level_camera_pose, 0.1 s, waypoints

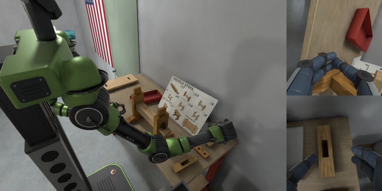R 451 736 595, 45 85 27, 53 -1 -85, 68, tips 0 -43 146, 12 42 146, -12 42 147. L -174 768 893, 55 66 51, 45 -75 48, 0, tips 0 4 144, 12 -4 146, -12 -4 146. Base. Camera 833, -1 57 82, 100 2 0
R613684399545585527553499415068t500500500i500500500m500500500 L457692473555566551545425548000t500500500i500500500m500500500 B500500500

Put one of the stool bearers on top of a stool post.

R613685401546585527552499415069t500501500i500501500 Lt500500499i500501500m500502499
